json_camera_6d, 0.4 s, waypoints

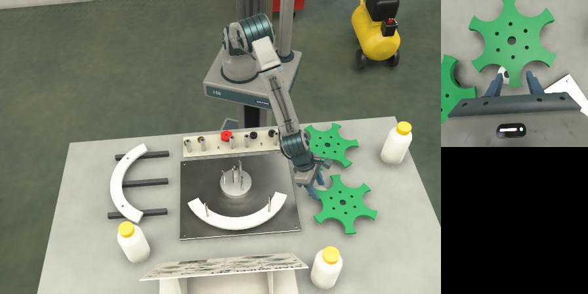R 327 141 1402, 45 69 57, -45 72 -52, 51. Base. Camera 1259, -7 -61 -79
{"arm": {"position": [0.327, 0.141, 1.402], "rotation": [0.773, 0.023, -0.634, -0.450, 0.723, -0.524], "gripper": 0.051}, "base": [0.000, 0.000, 0.000]}

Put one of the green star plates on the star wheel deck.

{"arm": {"position": [0.329, 0.161, 1.426], "rotation": [0.773, 0.024, -0.634, -0.451, 0.724, -0.523], "gripper": 0.051}, "base": [0.000, 0.000, 0.000]}
